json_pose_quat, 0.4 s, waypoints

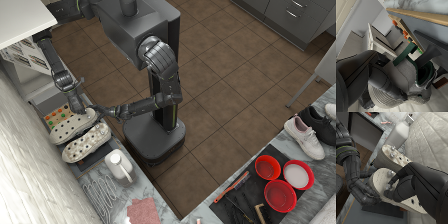R 396 -43 185, -6 0 -100, 29 96 -2, 7, tips 13 25 104, 14 51 105, 5 38 59, -9 35 52, -18 34 47. L 390 -30 125, 100 -4 7, 4 100 0, 66, tips 13 7 104, 18 -70 106, 4 -73 106, -10 -75 103, -23 -71 92. Base. Camera 463 710 1271, -32 -37 -87, -76 65 0
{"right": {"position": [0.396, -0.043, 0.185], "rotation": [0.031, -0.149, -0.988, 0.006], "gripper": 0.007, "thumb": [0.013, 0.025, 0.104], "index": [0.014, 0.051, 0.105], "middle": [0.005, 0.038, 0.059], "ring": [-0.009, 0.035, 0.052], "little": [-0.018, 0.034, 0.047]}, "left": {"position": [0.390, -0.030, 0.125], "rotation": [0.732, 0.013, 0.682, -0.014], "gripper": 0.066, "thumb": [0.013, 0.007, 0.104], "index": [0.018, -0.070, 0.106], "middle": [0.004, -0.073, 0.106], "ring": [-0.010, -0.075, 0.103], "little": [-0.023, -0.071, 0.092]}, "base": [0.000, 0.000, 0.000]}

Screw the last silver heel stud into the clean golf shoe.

{"right": {"position": [0.395, -0.043, 0.186], "gripper": 0.013, "thumb": [0.010, 0.021, 0.105], "index": [0.018, 0.055, 0.105], "middle": [0.005, 0.037, 0.059]}, "left": {"position": [0.391, -0.030, 0.125], "gripper": 0.051, "thumb": [0.011, -0.026, 0.106], "index": [0.018, -0.050, 0.103], "middle": [0.003, -0.058, 0.103], "ring": [-0.009, -0.070, 0.103], "little": [-0.023, -0.069, 0.093]}}
